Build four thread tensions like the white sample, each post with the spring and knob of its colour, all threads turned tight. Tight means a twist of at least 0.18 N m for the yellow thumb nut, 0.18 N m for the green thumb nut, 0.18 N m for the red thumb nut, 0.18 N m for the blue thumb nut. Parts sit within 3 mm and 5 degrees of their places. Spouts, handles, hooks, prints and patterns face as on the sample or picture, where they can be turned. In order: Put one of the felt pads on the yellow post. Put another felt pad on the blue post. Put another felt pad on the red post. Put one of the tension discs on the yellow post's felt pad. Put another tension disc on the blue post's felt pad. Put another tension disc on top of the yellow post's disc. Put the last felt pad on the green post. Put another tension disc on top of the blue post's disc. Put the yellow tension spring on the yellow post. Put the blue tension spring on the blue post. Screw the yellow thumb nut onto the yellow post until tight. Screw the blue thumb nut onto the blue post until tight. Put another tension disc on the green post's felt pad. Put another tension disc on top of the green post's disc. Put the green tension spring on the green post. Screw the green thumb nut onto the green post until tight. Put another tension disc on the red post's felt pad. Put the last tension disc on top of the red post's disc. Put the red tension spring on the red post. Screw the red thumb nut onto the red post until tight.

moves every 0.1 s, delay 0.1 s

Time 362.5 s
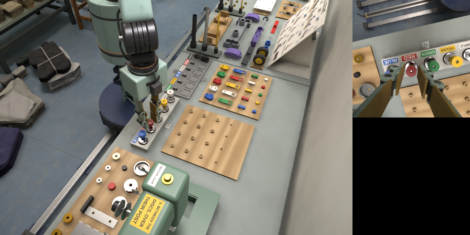C550 R477684400500600500559500581033e462496455

R500500500500459500500
R500500500500459500500
R500500500500460500500
R500500500500460500500
R500500500500459500500
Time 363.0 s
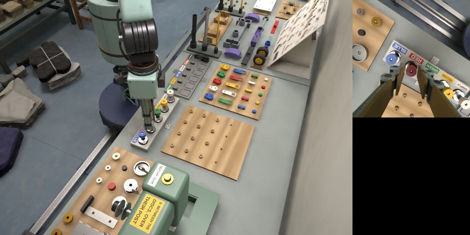C550 R477684400500600500493500600033e462496455

R500500500500459500500
R500500500500459500500
R500500500500460500500
R500500500500459500500
R500500500500459500500
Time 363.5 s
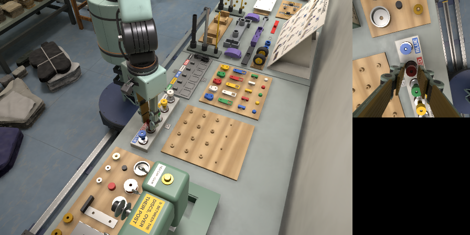C550 R477684400500600500425500566033e462496455

R500500500500459500500
R499501500500459500500
R499501500500460501500
R500500500500460501500
R501499500500459500500
